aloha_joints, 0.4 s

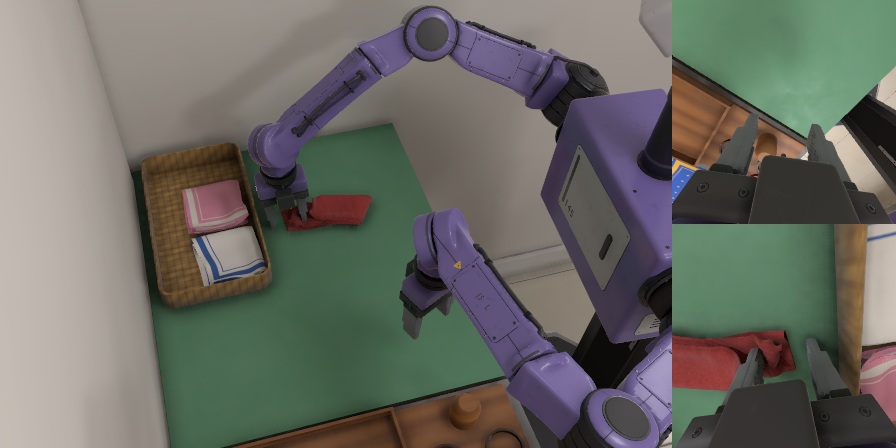R joints 117 23 27 69 -20 -73 -56, 597 -282 797, -7 0 -100, 100 5 -7, 52. L joints 109 37 84 114 -40 -107 49, 416 77 932, 0 0 -100, -87 -49 0, 59. Torso joints 649. Base. Camera 688 678 1976, -12 -61 -78, -98 19 1
[1.898, 0.637, 1.458, 1.984, -0.704, -1.873, 0.861, 0.63, 2.037, 0.409, 0.468, 1.212, -0.345, -1.281, -0.984, 0.55, 0.649, 0.000, 0.000, 0.000]

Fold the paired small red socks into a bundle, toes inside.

[1.897, 0.636, 1.457, 1.982, -0.704, -1.873, 0.861, 0.63, 2.029, 0.410, 0.466, 1.212, -0.343, -1.281, -0.988, 0.55, 0.649, 0.000, 0.000, 0.000]
